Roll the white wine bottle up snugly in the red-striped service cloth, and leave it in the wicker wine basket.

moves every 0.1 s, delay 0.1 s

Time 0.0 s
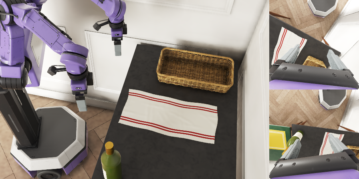C551 R452717418500600500490500600094e389661474 L478740513500600500490500600094e412678564

hold
L500501501500501500500
L499505504501503500500
L498513509502508500500
L496524517503514499500
L493535525504522499500e497494515
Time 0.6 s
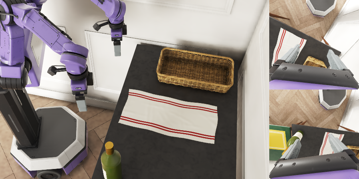C551 R452717418500600500490500600094e389661474 L478742514500600501495499600094e412678564

L488544533505530500500e496492520
L481552538505537500500e495491523
L474557542505543501500e494491527
L465561543504548502500e493492529
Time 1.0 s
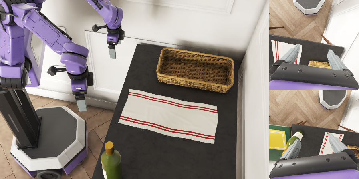C551 R452717418500600500490500600094e390661474 L473758525502600506531493595094e410675572

L456561543503552503500e492493530
L448559539502555503500e491493531
L442554534500555504500e491494530
L440548528498553504500e492495528
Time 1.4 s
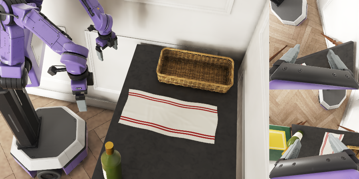C551 R452717418500600500490500600094e389661474 L459777538503600507577493563094e408673581

L441539521496548505500e492496525
L446531515495541504500e493497521
L455523510496532504500e494498516
L467515506497522503500e496499511
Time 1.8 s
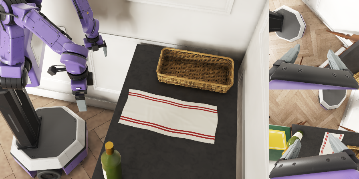C551 R452717418500600500490500600094e390661474 L444787543502600502597498526094e406672587

L481508503498513502500
hold
hold
hold
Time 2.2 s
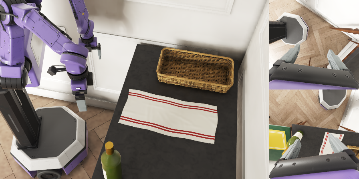C551 R452717418500600500490500600094e389661474 L437790544500600500599500511094e405672590

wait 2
R499505502499499503500
R497514506498498509500e506501500
R494527512497495517500e512503499
R490540517494492526500e518504498
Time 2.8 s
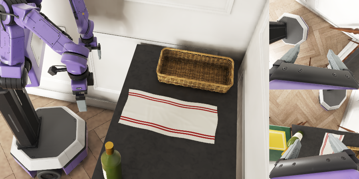C551 R452718418498600499490500599094e390661474 L437790544500600500599500510094e405672590

R485549521491488534500e525507498
R480555523487485541500e530510499
R477555523482480545500e534513499
R477553522478474547500e537516499
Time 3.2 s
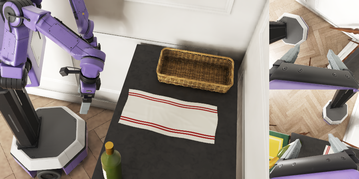C551 R448731424467594489479504598094e396663474 L437790544500600500599500510094e405672590

R481548520476468546500e538518499
R488543520474463542500e539520499
R497539522475458536500e537522499
R506537525477454529500e535523499
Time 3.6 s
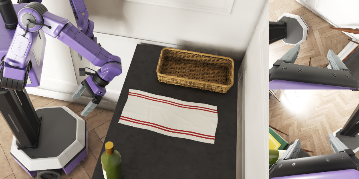C551 R441747430436562454448508585094e408668474 L437790544500600500599500510094e405672590

R514535530482452523500e531523499
R518533535486452516500e528522499
R520531539492455511500e524520498
R519528540496460506500e520517498
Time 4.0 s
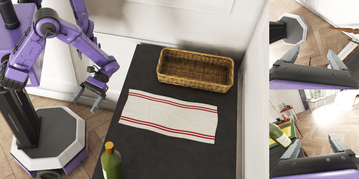C551 R444758439456530416412504548094e418675474 L437790544500600500599500510094e405672590

R516524537499467503500e516514498
R512518530501475501500e512511498
R508512520501484500500e507507498
R504506511
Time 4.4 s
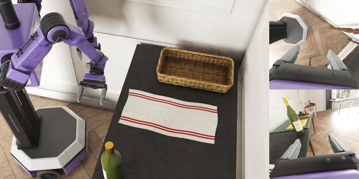C551 R449766450490525404401500511094e424680474 L437790544500600500599500510094e405672590

hold
hold
hold
hold
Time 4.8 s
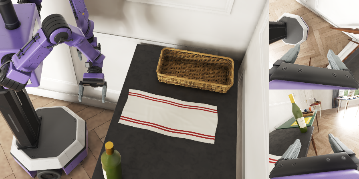C551 R450767453497526403400500503094e425681473 L437790544500600500599500510094e405672590

B500500496
B501500485
B501500468
L500500499 B502500452
R500501498 L500500498 B502500440
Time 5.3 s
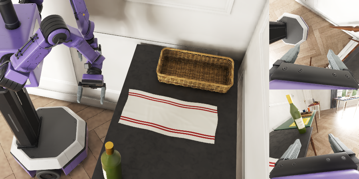C551 R447767448491525404400500509094e422681468 L439790539500600500600500505094e411672586

R499500498 B503500431
L500500499 B503500425
R499500499 B504500423
B503500425
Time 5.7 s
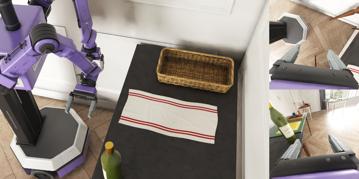C551 R435767432475526407403500526094e415681458 L443790523500600500599500488094e422672576

B503500430
B503500439
B502500451
R501499501 B501500466
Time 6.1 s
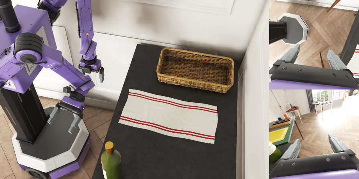C551 R418768416457526413410500545094e403681446 L444790505500600500595500468094e434672560

B501500482
R501499502 L500500502 B504500496
B513500504
B526500509
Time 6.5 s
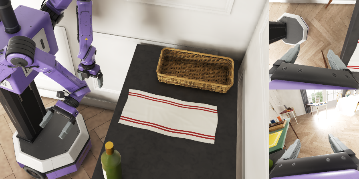C551 R412767412451526416414500550094e399681442 L444790498500600500593500462094e437672554

B540500511
B551501514
B559501516
L501500500 B564501518
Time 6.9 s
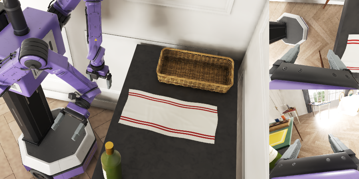C551 R429767409454526415412500548094e415681439 L458790496500600500594500465094e449672551

B567501517
B567501518
B564501517
B557501515
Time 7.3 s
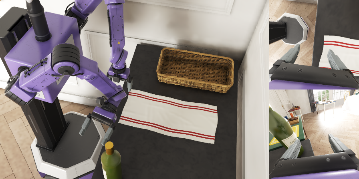C551 R459767403458526413410500543094e444681432 L484790492500600500595500470094e472672547

B548501513
B536500509
B523500506
B510500503
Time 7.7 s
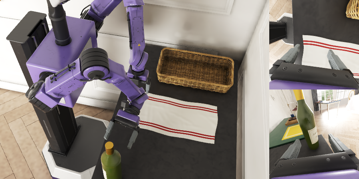C551 R483768400461526411408500540094e466681428 L504790489499600500596501473094e490672544

hold
hold
hold
hold
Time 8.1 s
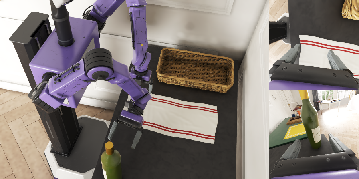C551 R485767400462526411408500539094e469681428 L505790489500600500597500474094e492672544

hold
R498503490 L494508503500500500475
R494505480 L488516506500500500460
R489510465 L481528509500500500462
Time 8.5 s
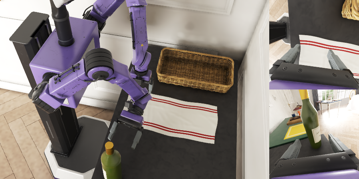C551 R485768398462526411408500539094e469681426 L505791489500600500597500474067e492672543

R486513455e499504464 L479535509
R483515450 L482533507
R481515451 L488526505
R482512458 L494517502
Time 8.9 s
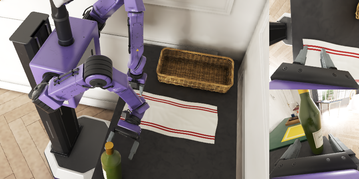C551 R481772385462526411408500539094e468683416 L499800492500600500597500474045e492674534

R485509468 L497511501
R490506479 L499507501
R495503488500499500460
R498502495501500500460
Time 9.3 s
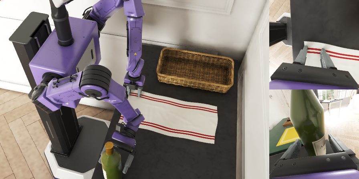C551 R477774376462526411408500539094e467683410 L498803492500600500597500474045e493675532

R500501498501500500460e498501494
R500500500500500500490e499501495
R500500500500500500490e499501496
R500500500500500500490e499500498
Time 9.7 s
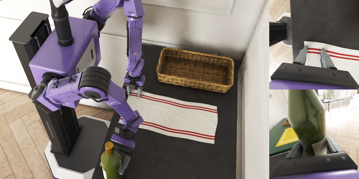C551 R476775374462526411408500539073e467684409 L498803492500600500597500474045e493675532

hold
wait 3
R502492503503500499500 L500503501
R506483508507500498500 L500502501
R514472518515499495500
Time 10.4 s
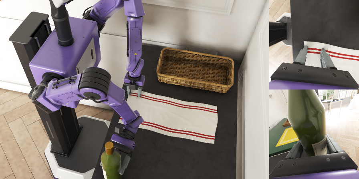C551 R476775374462526411408500539073e467683408 L498803492500600500597500474045e493675532

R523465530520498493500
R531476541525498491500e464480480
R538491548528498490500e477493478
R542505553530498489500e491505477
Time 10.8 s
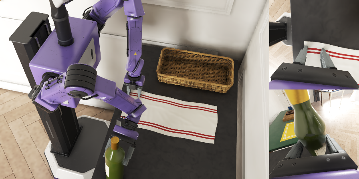C551 R482766382466544417407499538075e456675404 L498803492500600500597500474045e493675532

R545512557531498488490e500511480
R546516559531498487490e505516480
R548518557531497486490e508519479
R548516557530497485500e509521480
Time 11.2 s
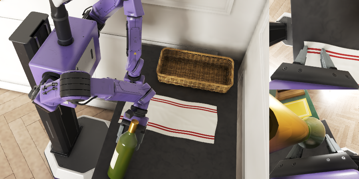C551 R493768399471571436407494536070e454677398 L498803492500600500597500474045e493675532

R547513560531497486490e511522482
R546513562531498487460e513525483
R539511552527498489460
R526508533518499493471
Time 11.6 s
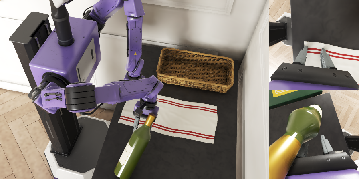C551 R508772417484591461405497531029e458683393 L498803492500600500597500474045e493674532

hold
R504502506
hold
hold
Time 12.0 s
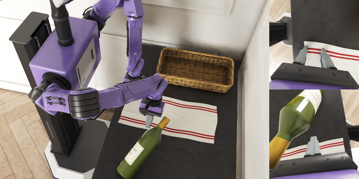C551 R514774425489596475405497530000e460687391 L498803492500600500597500474045e493674532

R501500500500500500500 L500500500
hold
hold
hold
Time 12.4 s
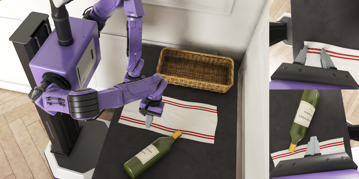C551 R514774425490596476405497530000e460687391 L498803492500600500597500474045e492674532

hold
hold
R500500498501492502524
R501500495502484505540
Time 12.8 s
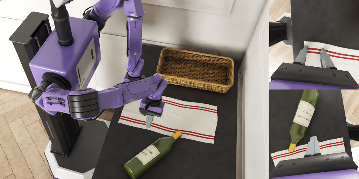C551 R514774425490596476405497530000e460687391 L498803492500600500597500474045e492674532

R502500491504471509532
R503499487506461511531e500519482
R504499485507454513500e499523478
R504499484508450514523e498525478
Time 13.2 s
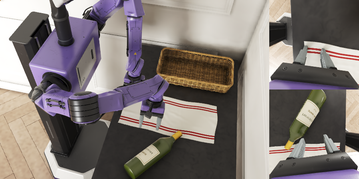C551 R515774423488596476401490506071e460690388 L498803492500600500597500474045e492674532

R504499484508449514500e498524480
R504499484509449513500e498524482
R504499484509449513500e498523483
R504500484509449513500e498524484
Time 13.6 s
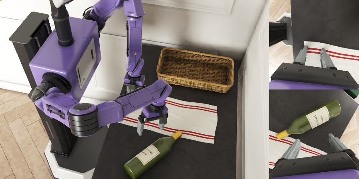C551 R516773418486597478418477448094e459699380 L498803492500600500597500474045e492674532

R504501484510449513500
R504502484510449513500
R504503484510448512500
R504503484510448512500
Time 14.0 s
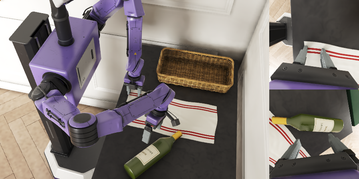C551 R517774414484597480454475415094e459705377 L498803492500600500597500474045e492674532

R504504484511448511500
R504504484511449512500e499524491
R505505484511449511500
R504505485511450511500
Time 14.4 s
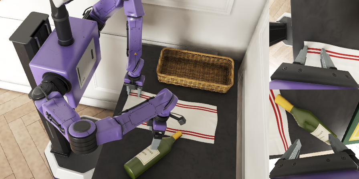C551 R518775409483597482509483402094e458711374 L498803492500600500597500474045e492674532

R504505486510456509500
R502503489508465508500
R502502493505478505500
hold
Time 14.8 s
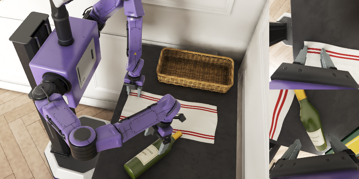C551 R520776404480597483558498419094e458718372 L498803492500600500597500474045e492674532

R500501499501495501500
hold
hold
hold
